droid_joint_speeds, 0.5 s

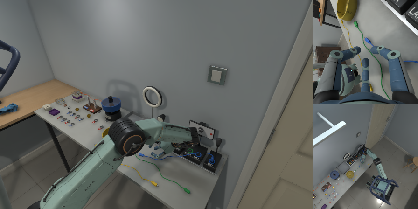R joints 21 41 72 43 92 43, 503 -30 85, -18 74 -64, 13 -63 -77, 29, tips 0 -22 147, 20 11 146, -19 11 146. Torso joints 177. Base. Camera -34 -437 818, 68 49 -54, 58 -82 -1

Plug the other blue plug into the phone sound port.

[-0.01, 0.03, 0.02, 0.03, -0.01, -0.07, 0.79, 0.000, 0.000, 0.000, 0.000, 0.000, 0.000, 0.000, 0.000, 0.000, 0.000, 0.000, 0.000, 0.000]
